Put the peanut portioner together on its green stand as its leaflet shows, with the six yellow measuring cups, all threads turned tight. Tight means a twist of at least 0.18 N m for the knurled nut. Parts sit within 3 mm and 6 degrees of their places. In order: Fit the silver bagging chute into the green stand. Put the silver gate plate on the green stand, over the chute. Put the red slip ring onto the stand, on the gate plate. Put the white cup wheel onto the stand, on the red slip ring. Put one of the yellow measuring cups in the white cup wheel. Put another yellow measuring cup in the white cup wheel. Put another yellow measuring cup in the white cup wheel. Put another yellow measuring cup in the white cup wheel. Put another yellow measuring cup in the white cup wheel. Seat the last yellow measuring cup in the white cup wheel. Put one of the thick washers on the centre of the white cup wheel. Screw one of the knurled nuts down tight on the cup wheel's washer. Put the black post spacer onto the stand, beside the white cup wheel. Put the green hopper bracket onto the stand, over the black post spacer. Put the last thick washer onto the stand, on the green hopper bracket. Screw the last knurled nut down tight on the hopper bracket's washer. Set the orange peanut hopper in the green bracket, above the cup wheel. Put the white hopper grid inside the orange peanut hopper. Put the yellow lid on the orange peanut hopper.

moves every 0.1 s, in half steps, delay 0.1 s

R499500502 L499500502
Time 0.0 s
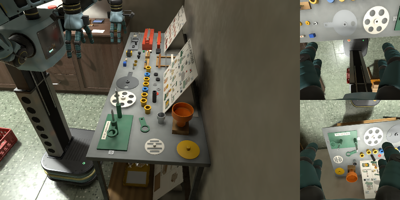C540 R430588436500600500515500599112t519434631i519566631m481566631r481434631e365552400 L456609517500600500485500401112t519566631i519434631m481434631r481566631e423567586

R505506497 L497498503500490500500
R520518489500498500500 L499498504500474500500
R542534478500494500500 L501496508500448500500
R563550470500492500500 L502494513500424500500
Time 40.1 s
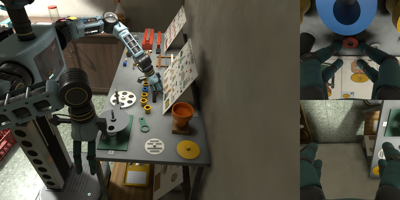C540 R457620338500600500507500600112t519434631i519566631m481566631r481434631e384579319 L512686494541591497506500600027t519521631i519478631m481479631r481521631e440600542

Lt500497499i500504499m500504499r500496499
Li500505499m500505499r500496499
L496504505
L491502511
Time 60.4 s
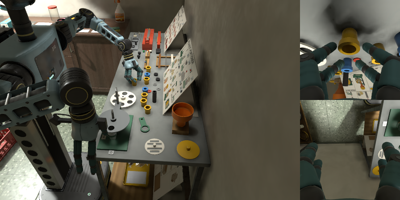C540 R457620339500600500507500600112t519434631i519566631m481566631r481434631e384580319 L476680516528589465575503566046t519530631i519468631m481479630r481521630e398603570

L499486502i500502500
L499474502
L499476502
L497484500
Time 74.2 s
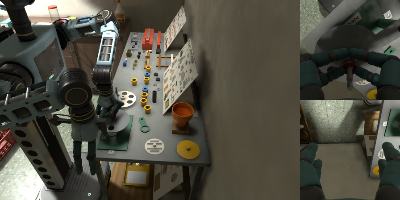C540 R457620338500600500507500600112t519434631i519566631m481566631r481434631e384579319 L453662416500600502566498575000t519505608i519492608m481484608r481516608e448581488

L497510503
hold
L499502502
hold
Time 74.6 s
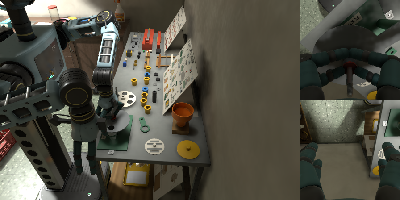C540 R457620338500600500507500600112t519434631i519566631m481566631r481434631e384579319 L453664417500600502566498575000t519505608i519492608m481484608r481516608e448582487

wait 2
Lt500502500i500499500m500499500r500501500
Lt500511501i500492501m500496501r500504501
Lt500518501i500484501m500492501r500508501
Lt500516501i500484501m500492502r500508502
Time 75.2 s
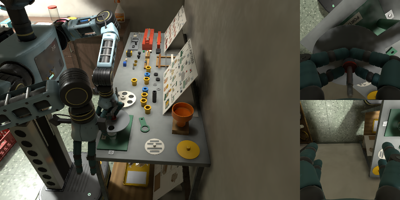C540 R457620338500600500507500600112t519434631i519566631m481566631r481434631e384579319 L453664416500600502566498575002t519508609i519490609m481483608r481517608e448582487

Lt500511500m500494501r500506501
hold
Lt500502500i500499500
hold
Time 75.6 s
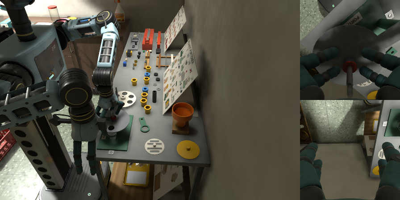C540 R457620338500600500507500600112t519434631i519566631m481566631r481434631e384579319 L453664416500600502566498575035t519525610i519475610m481475610r481525610e448582487

L497492503
L497482503
L497478503
hold
hold
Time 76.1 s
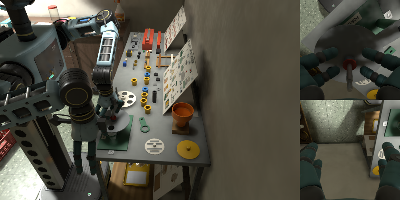C540 R457620338500600500507500600112t519434631i519566631m481566631r481434631e384579319 L453662417500600502566498575035t519525610i519475610m481475610r481525610e448581488

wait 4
L497498503
hold
hold
Lt500500501i500499501m500500501r500501501
Lt500506508i500494508m500494508r500506508
Lt500518517i500481518m500481518r500519518
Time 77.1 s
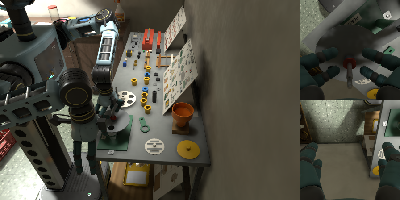C540 R457620338500600500507500600112t519434631i519566631m481566631r481434631e384579319 L453661417500600502566498575035t519526610i519475610m481475610r481525610e448581488

Lt500531519i500468520m500468520r500532520
Lt500533512i500467513m500467513r500533513
Lt500521504i500480505m500480505r500520505
Lt500509500i500488500m500488500r500512500
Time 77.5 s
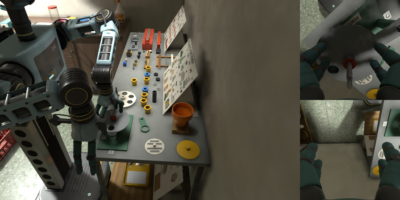C540 R457620338500600500507500600112t519434631i519566631m481566631r481434631e384579319 L453661417500600502566498575095t519557631i519445631m481446631r481554631e448581488

Lm500495500r500505500
Lt500501500i500497500
L499494504
L497474503
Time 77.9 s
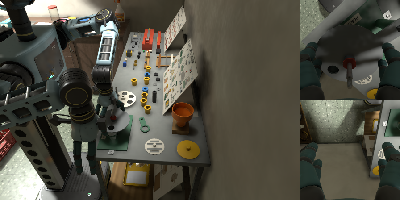C540 R457620338500600500507500600112t519434631i519566631m481566631r481434631e384579319 L453661417500600502566498575112t519566631i519434631m481434631r481566631e448581488

L497448503t500492500i500507500m500507500r500493500
L499414504t500488500i500512500m500512500r500488500
L501388508t500488500i500511500m500511500r500489500
L502374523500498500500t500489500i500511500m500511500r500489500
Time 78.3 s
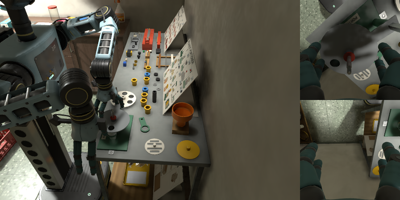C540 R457620338500600500507500600112t519434631i519566631m481566631r481434631e384579319 L453652417500600502566498575099t519557631i519442632m481442632r481558632e448578489

L503376542499496502500t500488500i500511500m500511500r500489500
L510404574499492502500t500489500i500511500m500511500r500489500
L515438605499488502500t500489500i500510500m500511500r500489500
L521470629500484500500t500488500i500510500m500510500r500489500e486480617
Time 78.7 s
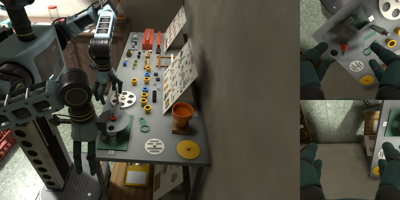C540 R457620338500600500507500600112t519434631i519566631m481566631r481434631e384579319 L454635424500600501564499577072t519543631i519454632m481455632r481545632e445570497

L522492640500482500500t500488500i500511500m500511500r500489500e481492626
L522504643500482500500t500490500i500511500m500511500r500489500e474500628
L522512643499482502500t500495500i500511500m500511500r500490500
L520524639500482503500t500497500i500505500m500505500r500495500
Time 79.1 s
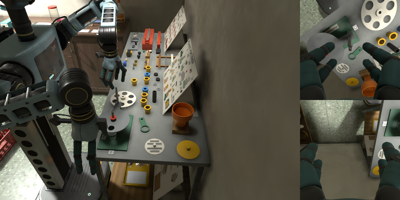C540 R457620338500600500507500600112t519434631i519566631m481566631r481434631e384579319 L458633445500600500556500583047t519529631i519466632m481467632r481533632e443567517

L518544629502484501500i500502499m500501499r500499499
L515574608502486501500t500495499i500506498m500506498r500494498
L511602586500490500500t500499500i500503500m500502500r500498500
L508622567500492500500t500501500
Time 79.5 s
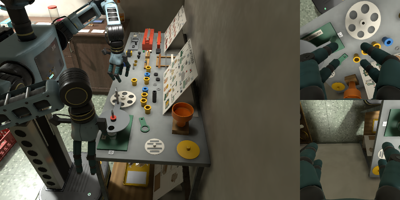C540 R457620338500600500507500600112t519434631i519566631m481566631r481434631e384579319 L461638462500600499550501587039t519526631i519471631m481471631r481529631e438572535

L506628558500492500500
L505628552e503548521
L505618546501494498500
L501598535
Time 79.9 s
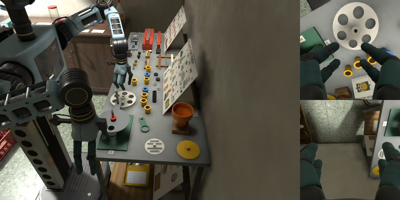C540 R457620338500600500507500600112t519434631i519566631m481566631r481434631e384579319 L463660473499600499546501589038t519527631i519473631m481473631r481528631e437581541

L499574523
L498546511
hold
hold
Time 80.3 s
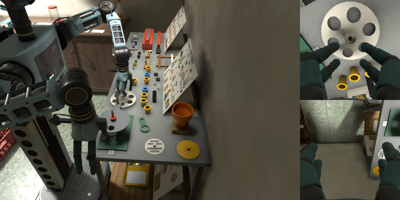C540 R457620338500600500507500600112t519434631i519566631m481566631r481434631e384579319 L463672476500600500545500590038t519527631i519473631m481472631r481528631e438585542

hold
hold
L497518503
L499538502
L499554502
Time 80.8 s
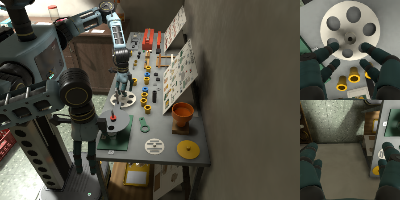C540 R457620338500600500507500600112t519434631i519566631m481566631r481434631e384579319 L463673476500600500545500590038t519527631i519473631m481472631r481528631e438586542

L499556502500498500500
L499548502
L499538502
L497524500
